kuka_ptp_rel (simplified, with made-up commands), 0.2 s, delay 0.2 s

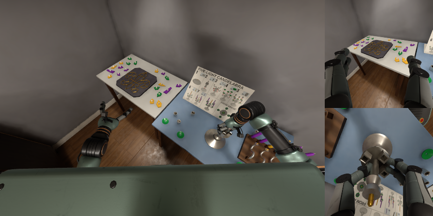R joints -14 50 118 48 -95 -69, 353 -391 933, 0 0 -100, 0 100 0, 28, tips 0 -22 144, 12 23 146, -12 23 146. L joints -36 13 136 0 -24 91, 451 243 1062, 97 -8 -25, -12 -98 -17, 126, tips 0 75 145, 12 -74 147, -12 -74 147. Torso joints 819. Base. Camera 120 -3 1567, 54 -1 -84, -2 -100 0

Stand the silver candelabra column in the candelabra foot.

R: PTP_REL {A1 0.21, A2 0.47, A3 -0.61, A4 0.69, A5 0.62, A6 22.67}
R: GRIP(12.9)
L: PTP_REL {A1 -0.01, A2 0.02, A3 0.01, A4 -0.02, A5 0.00, A6 0.05}
